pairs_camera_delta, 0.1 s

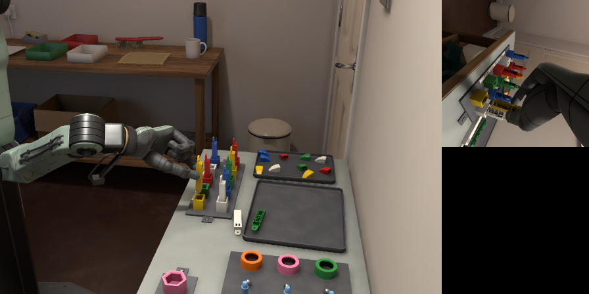R -61 54 1093, 86 51 5, 20 -42 89, 4, tips 20 39 148, 21 71 150, 9 54 76, -14 52 67. Base. Camera 617, 1 -91 -42

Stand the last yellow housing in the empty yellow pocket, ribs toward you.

position x=-2 y=+10 z=+5 rotation rx=-0.3 ry=-1.0 rz=-2.6 grip=-4 thumb thumb_x=+1 thumb_y=+6 thumb_z=-1 index index_x=+1 index_y=-6 index_z=-2 middle middle_x=+0 middle_y=-1 middle_z=+1 ring ring_x=+0 ring_y=-1 ring_z=+1 | base forward=+0 left=+0 turn_left=+0.0
